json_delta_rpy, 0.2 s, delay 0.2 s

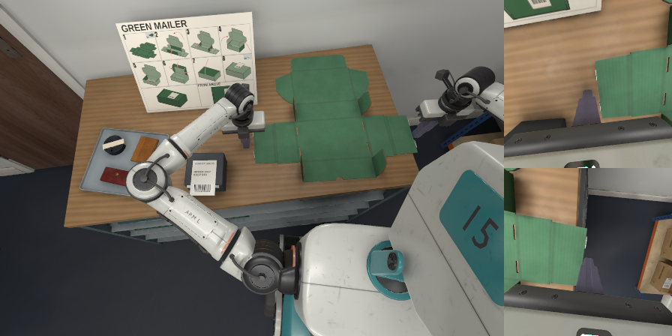R 533 -241 11, 0 0 -100, 16 -99 0, 0. L 440 340 12, 0 0 -100, 16 -99 0, 0. Base. Camera 46 234 819, 35 9 -93, 11 -99 -5

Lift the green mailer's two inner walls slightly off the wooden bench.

{"right": {"position": {"x": 4.1, "y": 3.3, "z": 0.7}}, "left": {"position": {"x": 2.4, "y": -14.6, "z": 0.1}}}
